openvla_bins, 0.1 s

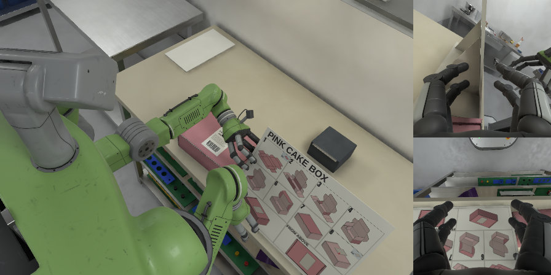R 77 228 1003, 13 50 86, -66 -60 45, 102, tips 18 -59 147, 18 59 147, -18 59 147, -18 -60 147. L 150 72 1101, 51 80 -30, -64 13 -76, 47, tips 18 32 146, 18 -32 147, -18 -32 147, -18 31 146. Base. Camera 1958, 2 -61 -79

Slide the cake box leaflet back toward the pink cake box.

128 128 128 128 128 128 207 128 128 128 128 128 128 128 128 128 128 128 128 128 128 128 128 128 128 101 128 128 128 128 128 128 128 128 128 128 128 128 128 128 128
